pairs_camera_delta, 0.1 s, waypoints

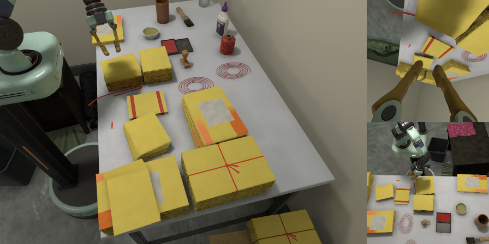R -256 -258 833, 27 88 39, 89 -38 24, 24. Camera 717, 0 -59 -80

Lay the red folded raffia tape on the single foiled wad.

position x=+0 y=+5 z=+0 rotation rx=+4.8 ry=-2.4 rz=+2.2
